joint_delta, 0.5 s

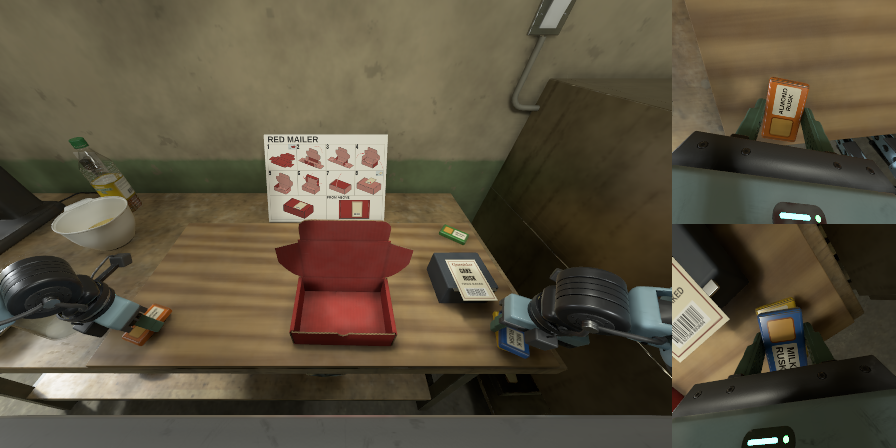R joints 113 82 -124 134 -118 70 -97, 329 -379 930, 19 -9 -98, -42 -91 0, 51. L joints 74 89 -81 123 -105 63 -161, 350 424 931, 19 -6 -98, -31 -95 0, 49. Torso joints 496. Base. Head 0 42. Camera 125 0 1428, 74 0 -67, 0 -100 0

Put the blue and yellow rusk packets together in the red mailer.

R501501502502502504500495 L501501501501503503498495 B500500500
